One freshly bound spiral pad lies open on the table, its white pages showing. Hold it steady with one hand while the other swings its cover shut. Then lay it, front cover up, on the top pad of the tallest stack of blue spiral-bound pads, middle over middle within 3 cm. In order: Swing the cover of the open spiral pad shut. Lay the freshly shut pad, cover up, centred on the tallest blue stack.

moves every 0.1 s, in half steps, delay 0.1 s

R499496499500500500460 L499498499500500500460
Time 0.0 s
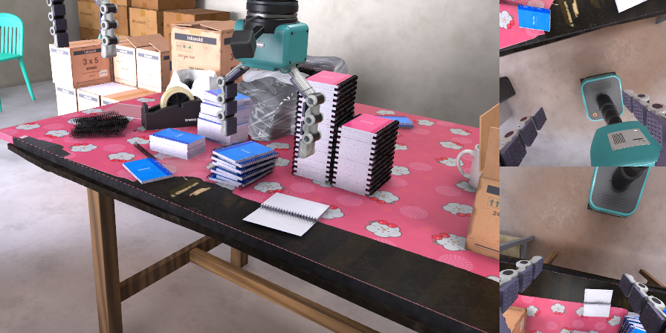C522 R509561417500600500421500561116e443453349 L433542473500600500579500439116e365451396

R501500510500490497460 L508502503499498496460
R507508529502476490460 L525508513496494493460
R514516555504462486460 L545518527495490488460
R518524575504456486460 L563526538494490487460
R522528588504456486460 L574532541494488487460
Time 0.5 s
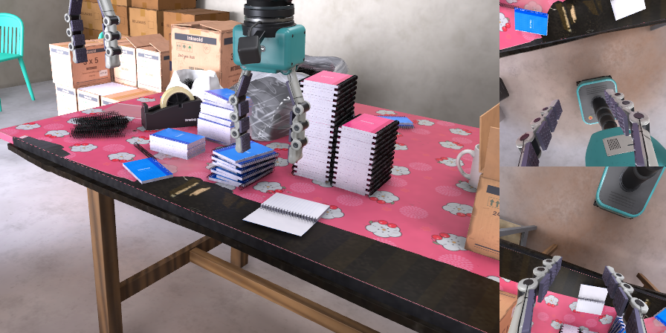C522 R510563424505600502412504548068e444454352 L439545476505600498581495442065e367452399

R522530591504456483460 L577534541494490487460
R523530589504456483500 L576534540495488486468
R522530588504456483500 L573534540495490486500
R520532589505456485500 L573536540495488486500
R522534588505454485500 L574540541494490484500
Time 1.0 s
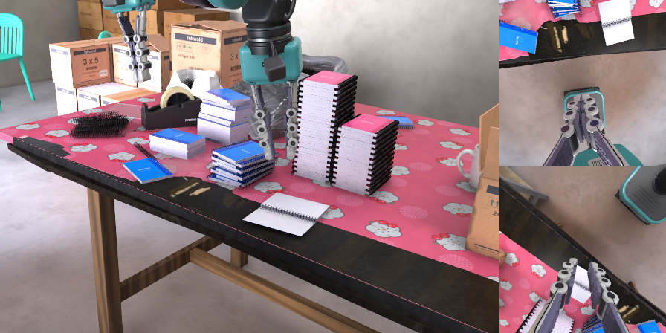C522 R516571444516599507402514516020e451459364 L456553485515599494585484449000e379456412

R522538588505454485500 L573542540494488484500
R522538588505456485500 L573544540495488486500
R520540586505456485500 L571544538494488487500
R519542585504456483500 L570546537494490487500
R519544582504456483500 L569548538495490486500
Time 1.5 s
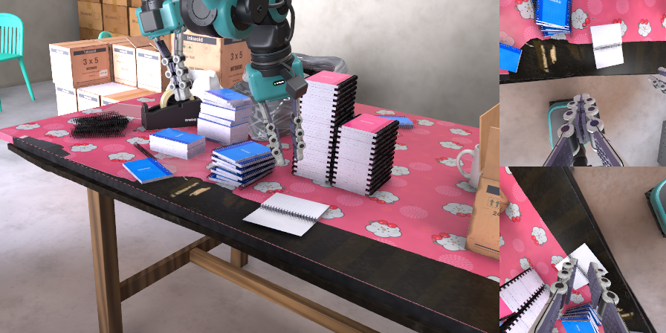C522 R521580464523596517405526482020e457467377 L473564495526596491587473458000e390464425

R519546582505456485500 L567550537495490486500
R519548579505456485500 L566554535494488484500
R519550579505456485500 L563556535494488484500
R518554578505454485500 L560560535495488486500
R518556575505454485500 L559560533495490486500
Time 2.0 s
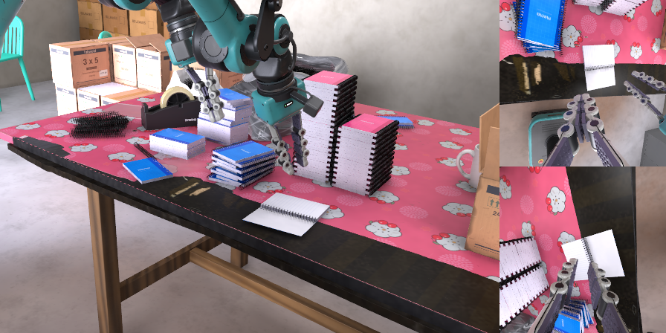C522 R526593485526592529422538450020e463481391 L489578504538592489586460468000e401479438

R518560572504456483500 L558564532494490487500
R516562569504456483500 L555566529494488487500
R513560560504458486500 L548562524494488487500
R511552549504460486500 L539554519495490486500
R508538533503466489500 L526540514497492487500
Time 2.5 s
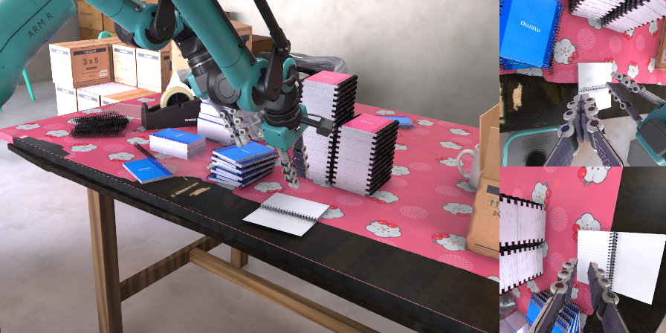C522 R530607499525589539446546430020e468493399 L501591510547587488584452477000e407491445

R503524521503476492500 L515526508498494491500
R501512510502486496500 L508512503499496496500
hold
hold
hold
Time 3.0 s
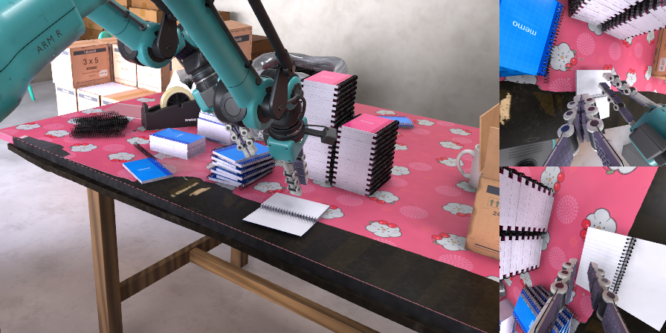C522 R531612503524587544459550424020e470500402 L504597512552585488583447481000e409497448

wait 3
R499494499 L497494497
hold
hold
L499494499
R499496499
hold
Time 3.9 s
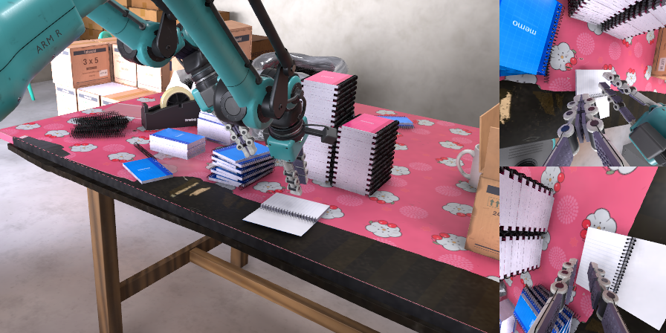C522 R531611503524587544459550424020e470499402 L504596512552585488583447481000e409497448

R497498497 L499498499
R497514497501498499500 L500502497
R499532496 L504506496
R499538496 L509512495
R499530496500498500500 L512516495
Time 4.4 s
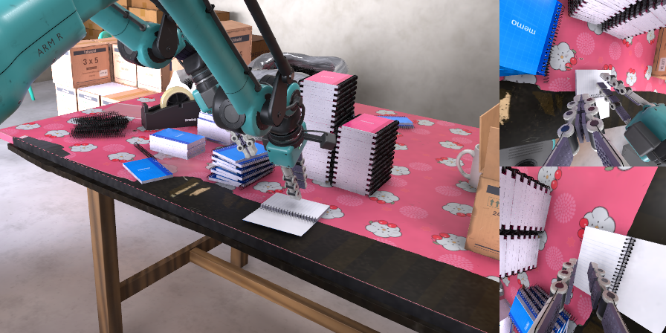C522 R530616503524586545460550424020e471502403 L504598512552585488583447481000e410498448

R492516491500490500500 L512518495
R483504483500480500500 L510516496
R479498479500472500500 L510516496
R476496479500470500500 L510516496
R476498479500470500500 L512518495
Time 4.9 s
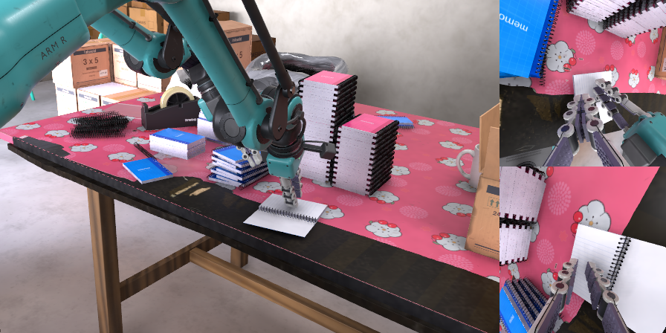C522 R528618500518586547469551419019e472502402 L507602511552585488583447480000e411501449

R477496480500472500500 L512518495
R484484485500480500500 L512518495
R491468487 L512518495
R491460468 L512518495
R485458441 L512518495
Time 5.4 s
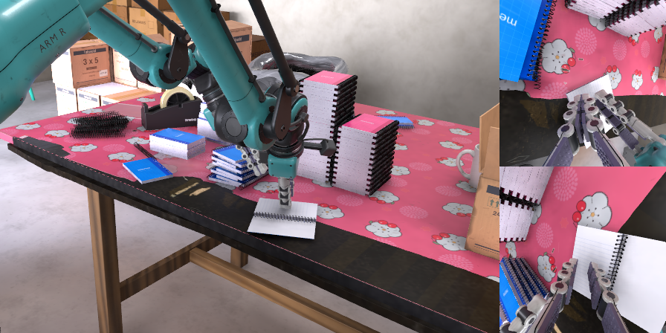C522 R524614496511586549483551415020e472496399 L510607510551585488583447481000e414506449

R480470414500502500500 L512518495
R476482398 L512516495
R477498390 L510516496
R477510390499502501500 L510518496
R479514404 L507516496
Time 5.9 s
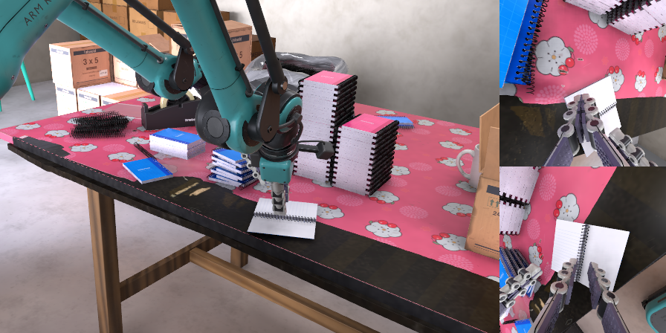C522 R520611476511586550482551416020e471486391 L513611510552585488583447480000e416509450

R482514422 L507512496
R489510454
R494504478
hold
hold
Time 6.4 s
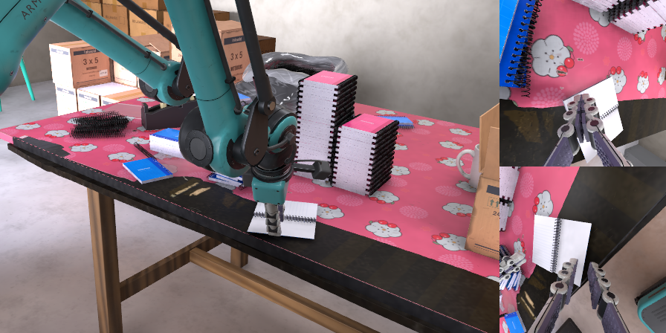C522 R517614464511586549481550416020e473483387 L514614509551585488583447480000e417512450

hold
R508512509500494500500 L497514503499492499500
R517526517499488499500 L494532505499486499500
R519532521 L495538507499486499500
R512524519500494500500 L498530504
R502510514 L497514500
